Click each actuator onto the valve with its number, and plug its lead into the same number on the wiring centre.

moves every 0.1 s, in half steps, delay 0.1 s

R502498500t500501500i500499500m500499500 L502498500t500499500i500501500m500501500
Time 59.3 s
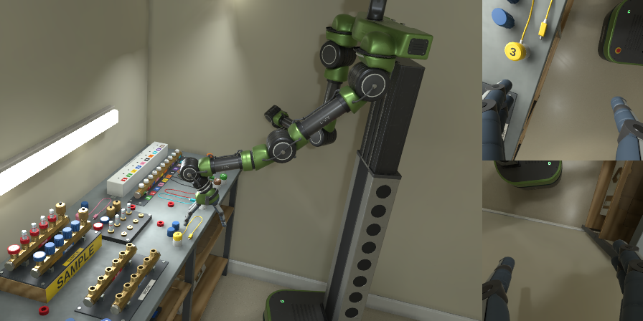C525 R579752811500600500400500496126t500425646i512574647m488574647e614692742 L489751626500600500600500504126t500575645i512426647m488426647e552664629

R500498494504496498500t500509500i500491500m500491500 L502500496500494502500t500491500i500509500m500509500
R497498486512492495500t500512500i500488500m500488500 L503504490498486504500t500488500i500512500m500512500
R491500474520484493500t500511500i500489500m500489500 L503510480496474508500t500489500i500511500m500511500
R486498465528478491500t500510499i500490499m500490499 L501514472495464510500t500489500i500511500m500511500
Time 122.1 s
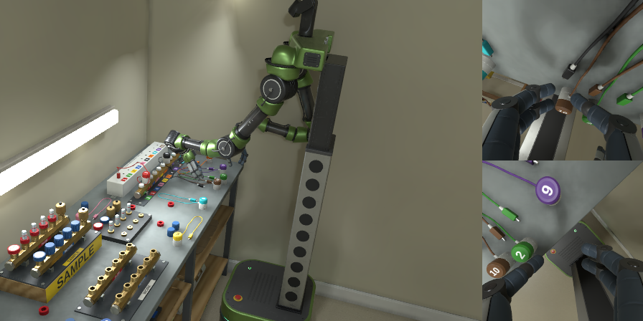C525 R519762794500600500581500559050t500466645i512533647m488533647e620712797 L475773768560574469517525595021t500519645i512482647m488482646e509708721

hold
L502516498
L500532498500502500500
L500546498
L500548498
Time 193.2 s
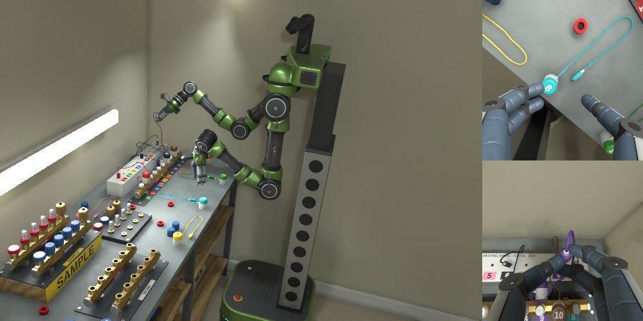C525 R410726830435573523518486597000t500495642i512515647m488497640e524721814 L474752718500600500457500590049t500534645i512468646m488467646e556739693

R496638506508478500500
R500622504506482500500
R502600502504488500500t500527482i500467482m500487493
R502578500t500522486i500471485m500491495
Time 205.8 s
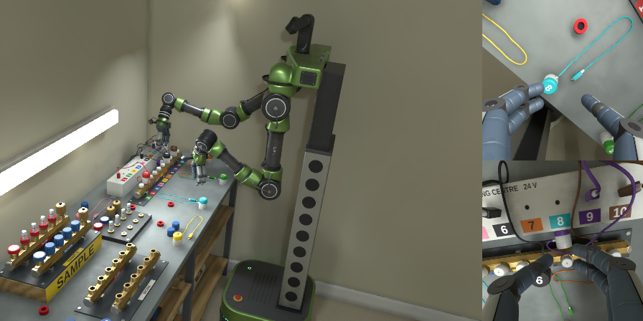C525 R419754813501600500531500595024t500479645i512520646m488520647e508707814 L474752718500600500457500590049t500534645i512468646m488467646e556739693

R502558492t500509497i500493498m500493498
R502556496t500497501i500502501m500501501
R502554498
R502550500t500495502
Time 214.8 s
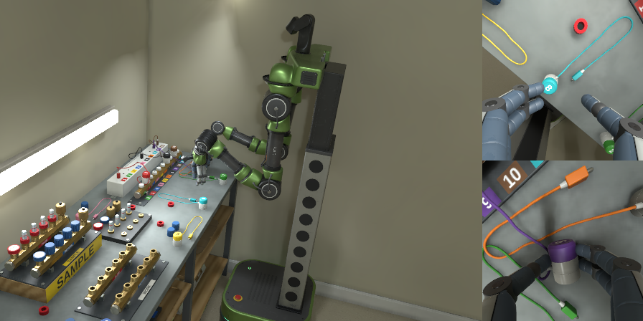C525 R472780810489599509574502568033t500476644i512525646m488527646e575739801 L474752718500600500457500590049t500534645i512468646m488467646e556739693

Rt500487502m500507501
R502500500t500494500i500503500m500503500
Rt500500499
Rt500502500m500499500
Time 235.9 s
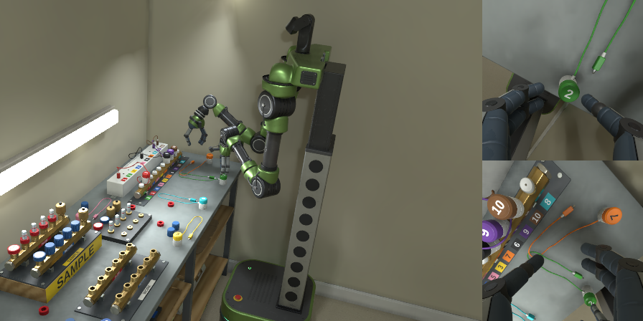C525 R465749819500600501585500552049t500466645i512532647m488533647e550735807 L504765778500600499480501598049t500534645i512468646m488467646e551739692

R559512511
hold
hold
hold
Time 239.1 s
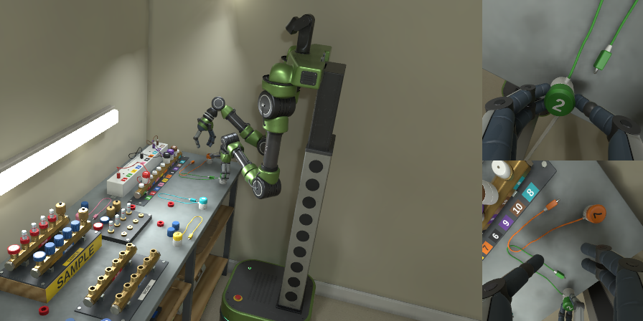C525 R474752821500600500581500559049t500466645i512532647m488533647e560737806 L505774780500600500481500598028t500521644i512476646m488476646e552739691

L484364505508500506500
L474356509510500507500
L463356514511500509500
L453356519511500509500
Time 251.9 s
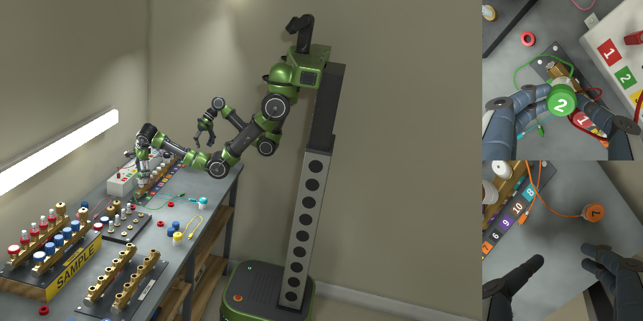C525 R474752821500600500581500559049t500466645i512532647m488533647e560738806 L408757726503600495449506586028t500523645i512478645m488478645e498723701

L502504500508500502500
L502512500508500502500t500464482i500531485m500531485
L502522500
L502532500
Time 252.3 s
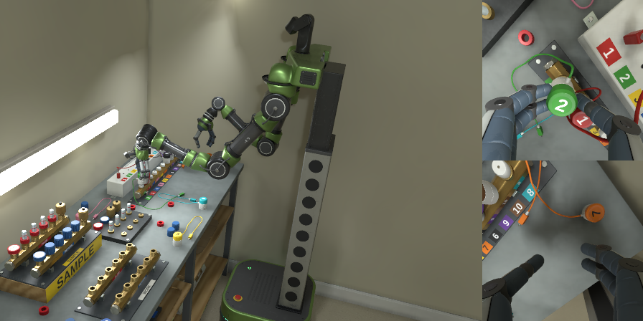C525 R474752821500600500581500559049t500466645i512532647m488533647e560738806 L408758727502600498449503586028t500523645i512478645m488478645e499724701

L502538500
L502542498
L502542498
L504538498
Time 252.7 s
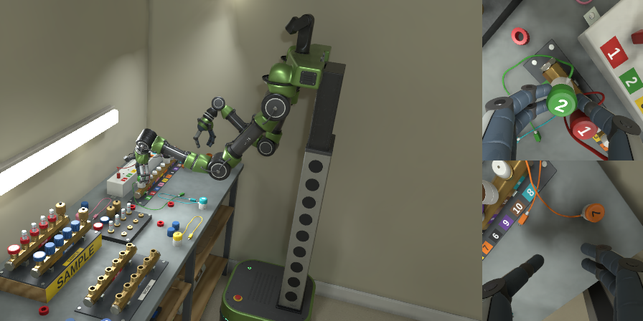C525 R474752821500600500581500559049t500466645i512532647m488533647e560737806 L408763727502600499449502586028t500523645i512478645m488478645e500724700

Lt500462478i500529488m500529488
L502536498
hold
L504526496
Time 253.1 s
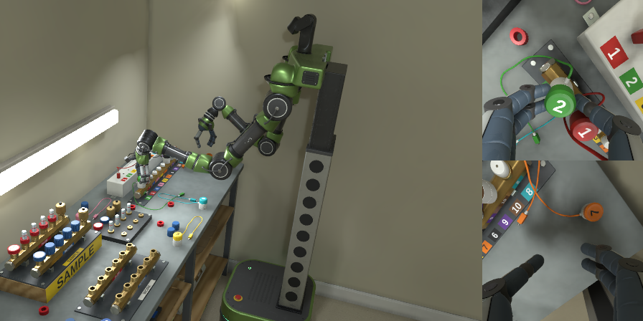C525 R475752821500600500581500559049t500466645i512532647m488533647e560737806 L408763727500600499449501586027t500521643i512476645m488477645e500724700

L504512496
L504502496
L504494496
L504492496
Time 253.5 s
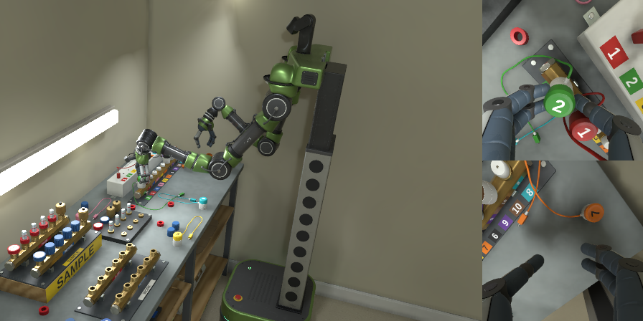C525 R475752821500600500581500559049t500466645i512532647m488533647e560738806 L408763727502600498449502586027t500520643i512476645m488476645e500724701

L504492496
hold
hold
hold
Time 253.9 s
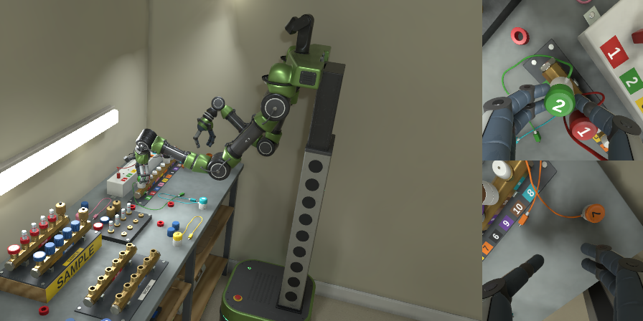C525 R474752821500600500581500559049t500466645i512532647m488533647e560738806 L408763727502600498449503586028t500521643i512476645m488476645e500725701

L502496500t500469484i500527490m500527490
L500498500500500500500t500486495i500512497m500512497
L500498502t500501500i500499500m500499500
Lt500502500i500498500m500498500
L500500500500500500500t500502500i500497500m500497500
Lt500503500i500497500m500497500
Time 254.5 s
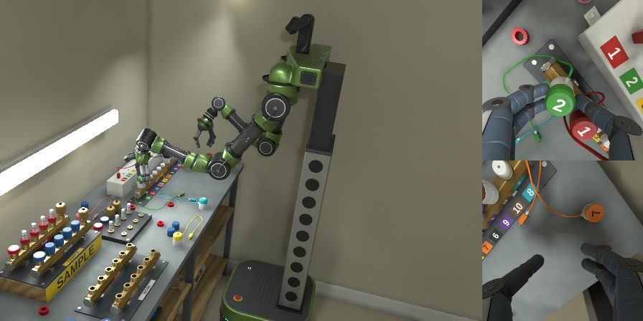C525 R474752821500600500581500559049t500466645i512532647m488533647e560738806 L408763727502600498449503586032t500523644i512474646m488474646e500724701

L502500500t500507500i500495500m500495500
Lt500507501i500495501m500495500
Lt500506501i500497501m500497500
hold
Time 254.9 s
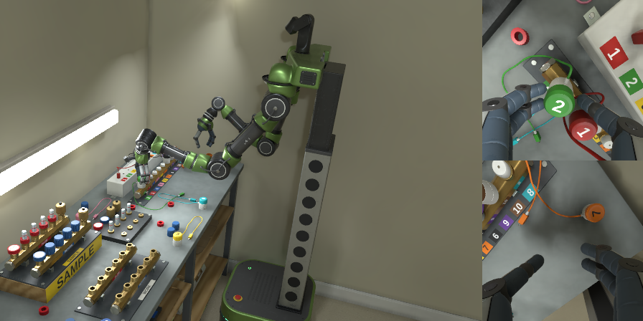C525 R474752821500600500581500559049t500466645i512532647m488533647e560738806 L408763727503600498449503586042t500529644i512470646m488470646e500724701

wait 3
L502498502
hold
hold
R502494500 L500494500
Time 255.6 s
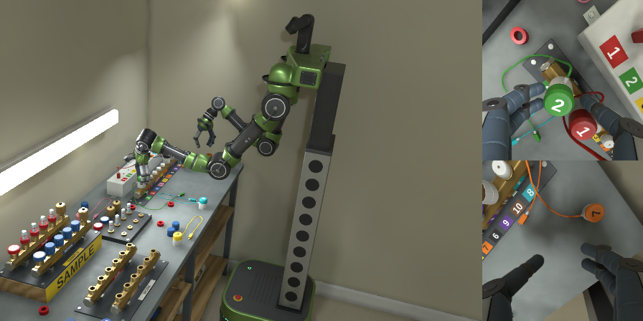C525 R474752821500600500581500559049t500466645i512532647m488533647e560738806 L408763727503600498449503586047t500532645i512468647m488469646e500724701

R502482500e498482500 L500482500e496480502
R502464500e498464500 L502462500e496462500
R502444500e496448502 L502444500e496446502
R502430500e492440502 L504430500e496440502
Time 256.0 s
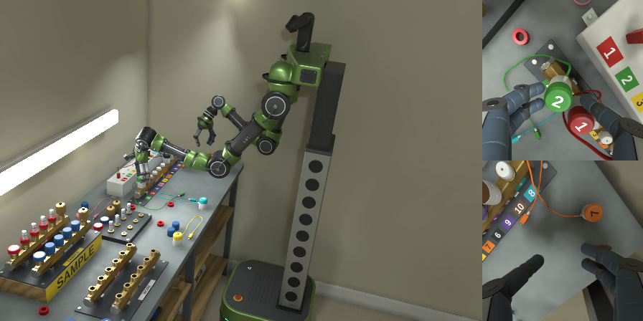C525 R474749821500600500581500559049t500466645i512532647m488533647e560736806 L408760727503600498449503586047t500532645i512468647m488469646e499722701

R502430500e492440502 L504430500e496438502
R502434500e494440502 L502432500e496438502
R502440500e498440500 L502440500e496438500
R502448500e502440500 L502448500e498438500
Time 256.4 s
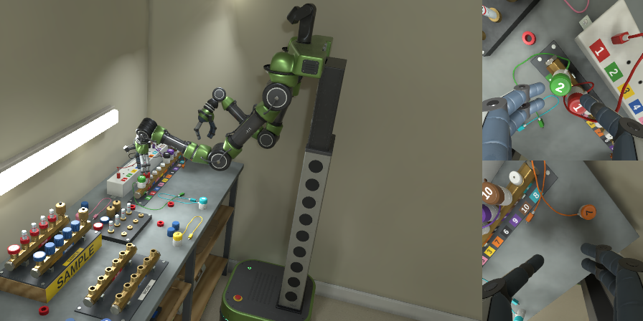C525 R474738821500600500581500559049t500466645i512532647m488533647e560727807 L408749727502600498449503586047t500532645i512468647m488469646e499713701

R502464500e504452498 L502464500e498450500
hold
hold
hold
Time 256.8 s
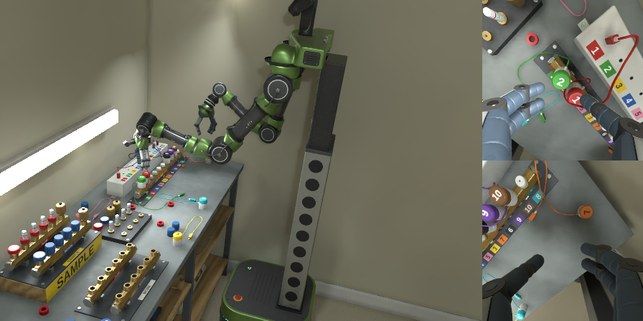C525 R474733821500600500581500559049t500466645i512532647m488533647e560719806 L408744727503600498449503586047t500532645i512468647m488469646e499705701

hold
L518508503504494494500t500496501i500505500m500504501
L538520506507488486500t500489501i500512500m500511501
L563536511511478475500t500489500i500512500m500511500
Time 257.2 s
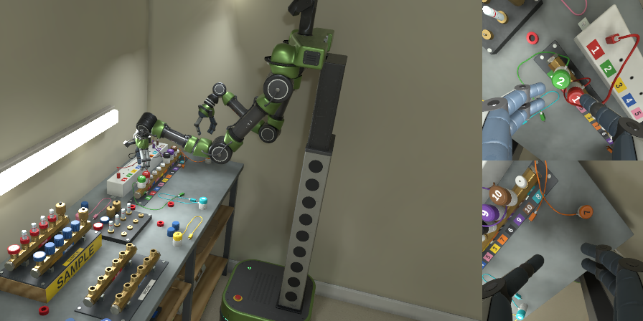C525 R474733821500600500581500559049t500466645i512532647m488533647e560718806 L409745728504600499448503585043t500530645i512470647m488470647e500705701

L579548514514474469500t500495499i500503499m500504499
L591554515516470465500t500483494i500513496m500514496
L597560517518468463500t500496499i500503499m500503499
L597560517518466461500t500485495i500512497m500512497
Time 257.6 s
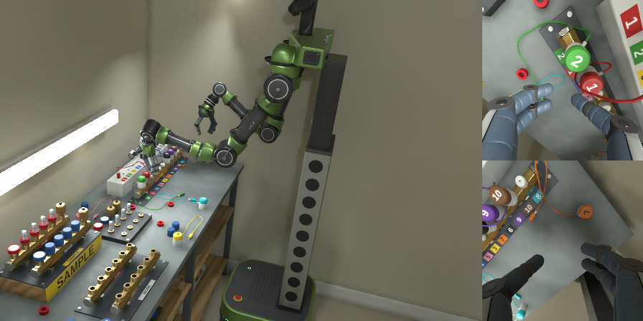C525 R474733821500600500581500559049t500466645i512532647m488533647e560718806 L421752730519598508437506578017t500516643i512482645m488482645e505708700

L597560517518466461500t500506503i500498502m500498502
L597560517520466461500i500497502
L599562517520466463500
L599562517520468463500
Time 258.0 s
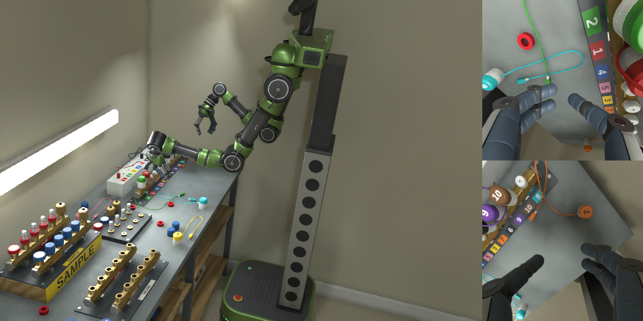C525 R474733821500600500581500559049t500466645i512532647m488533647e560718806 L436761733536591523426513566017t500518645i512483646m488483646e513713698

L595560515518468463500
L583550514514472467500m500499500
L567540511513478473500
L542524508
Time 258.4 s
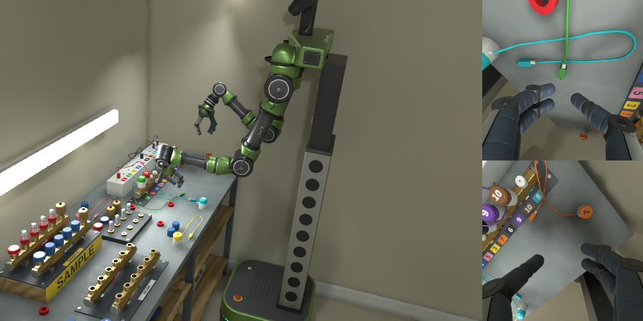C525 R474733821500600500581500559049t500466645i512532647m488533647e560718806 L450770736547580537419522555021t500520646i512482647m488482647e523716696

hold
L510504501
hold
hold
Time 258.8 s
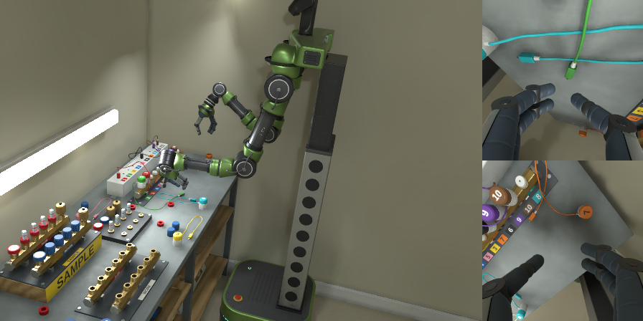C525 R474733821500600500581500559049t500466645i512532647m488533647e560718806 L454772737549576542418524552021t500520646i512482647m488482647e526717696

hold
L502516498502500498500
L500534498504500496500
L500546498
L500548498
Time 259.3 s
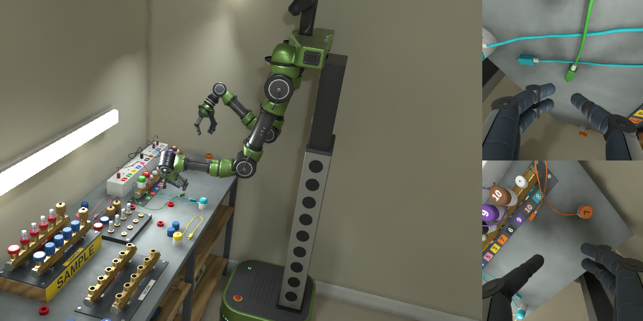C525 R474733821500600500581500559049t500466645i512532647m488533647e560718806 L454774737550576542419525553021t500520646i512482647m488482647e526717696

L500542498502500498500
L500536498
L502524500
hold
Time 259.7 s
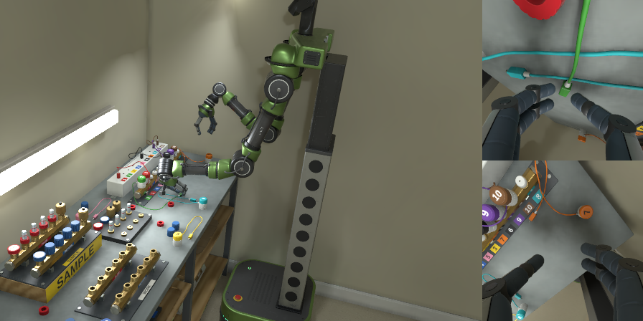C525 R474733821500600500581500559049t500466645i512532647m488533647e560718806 L454782737552574543419525553021t500520646i512482647m488482647e523716696

hold
Lt500497500i500504500m500504500
Lt500496500i500505500m500505500
Lm500505500
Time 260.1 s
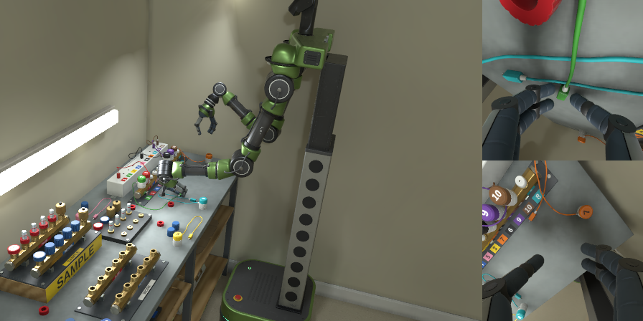C525 R474733821500600500581500559049t500466645i512532647m488533647e560718806 L453783737551574544419525553019t500518645i512482647m488482647e523716696

Lt500497501i500505500m500505500
Lt500497501i500505500m500505500
Lt500497501i500505500m500505500
Lt500495500i500506500m500505500
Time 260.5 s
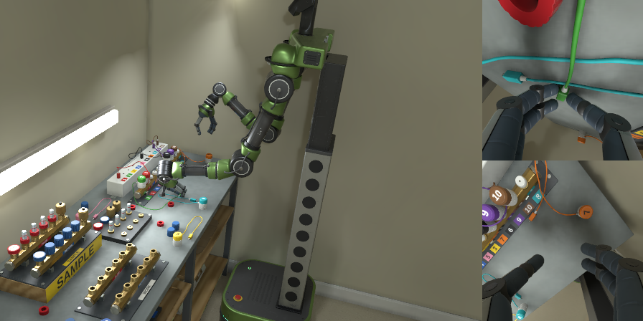C525 R474733821500600500581500559049t500466645i512532647m488533647e560718806 L454783737551574543419525553009t500513645i512486647m488488647e523716696

Lt500501500i500501500m500505500
Lm500505500
Lt500485492i500513494m500510495
Lt500470482i500524488m500520488
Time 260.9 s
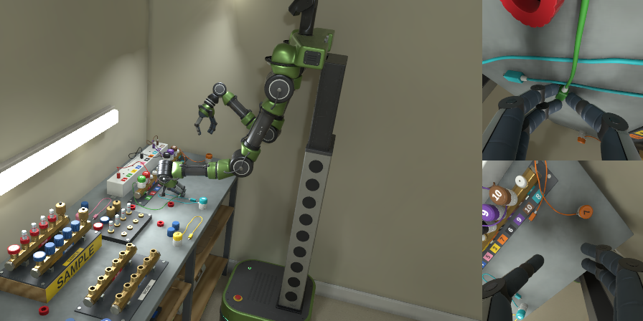C525 R474733821500600500581500559049t500466645i512532647m488533647e560718806 L454783737552574543419526553006t500513646i512487647m488493647e523716696

Lt500462473i500533482m500528482
Lt500466475i500534480m500522486
Lt500470479
R502498498 Lt500471480i500536479
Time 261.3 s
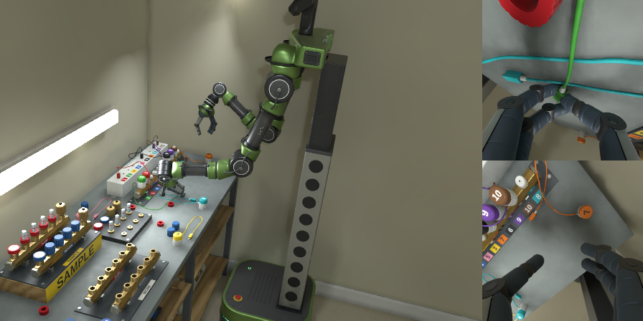C525 R474733821500600500581500559049t500466645i512532647m488533647e560718806 L453783737552574543419526553000t500505642i512486647m488503641e522716696

Lt500471481
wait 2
L504476498498502504500
L500448492497504510500
R502498500 L489414475493508520500t500473483i500535480m500515491
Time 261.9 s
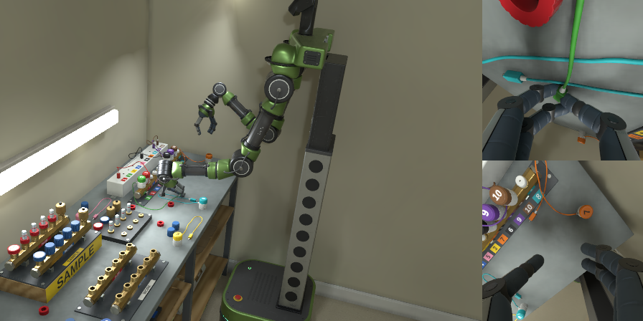C525 R474733821500600500581500559049t500466645i512532647m488533647e560718806 L454783737552574543419526553000t500506642i512486647m488503641e523716696

L478394453487512529500t500478487i500531483m500511493
L462386434486516535500t500483492i500527486m500507496
L452386420484518539500t500488495i500523489m500503498
L440388417482518541500t500484492i500526487m500506496
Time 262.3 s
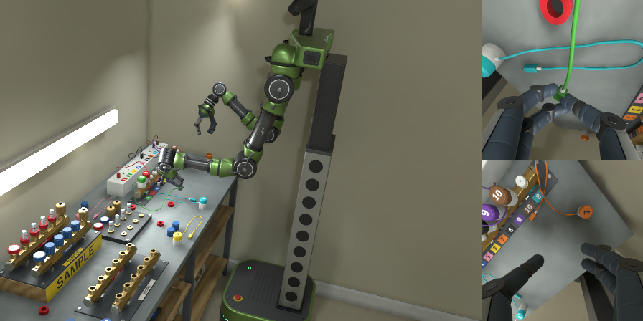C525 R474733821500600500581500559049t500466645i512532647m488533647e560718806 L450769731543582536419518556000t500506643i512486647m488503641e527717695

L432390417482518541500t500479488i500529485m500510494
L424390424482518541500t500476485i500531482m500513492
L420388432482518541500t500476486i500531483
L415386444482518541500t500482491i500527486m500508496
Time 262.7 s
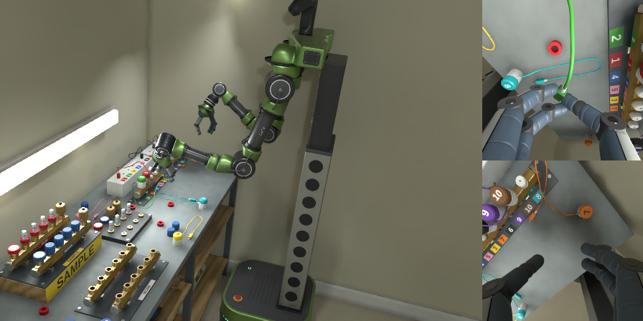C525 R474733821500600500581500559049t500466645i512532647m488533647e560718806 L440752718527593525422506563000t500507643i512486647m488503641e523716693

L410384459482518541500t500488495i500523489m500503499
L407384475482518541500t500490496i500522490m500502499
L404384493482518541500
L403388515482518541500
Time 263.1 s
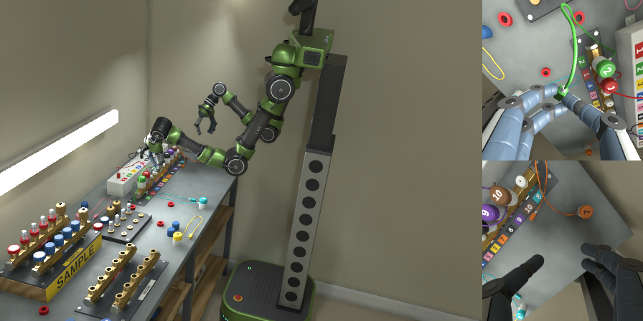C525 R474733821500600500581500559049t500466645i512532647m488533647e560718806 L428737711510598515428497569000t500507644i512486647m488503642e514713692

L402394535482518543500
L403406559482520543500
L406420581482520545500
L413444603482520545500
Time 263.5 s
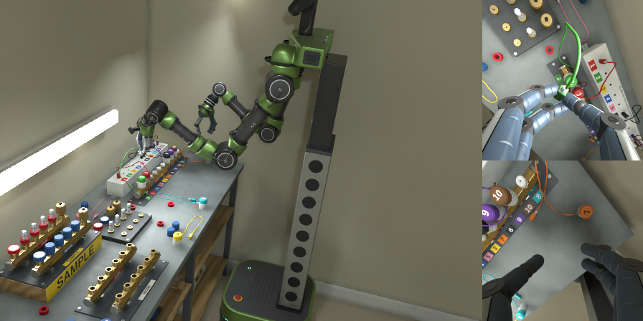C525 R474733821500600500581500559049t500466645i512532647m488533647e560718806 L409719714487599505438488577000t500508644i512487647m488502642e503708695

L422468618482518545500t500486493i500523488m500504497
L433502628482518545500t500482491i500526486m500507496
L445532629480520545500t500479488i500529484m500510494
L456568618480520547500t500475485i500531482m500512492
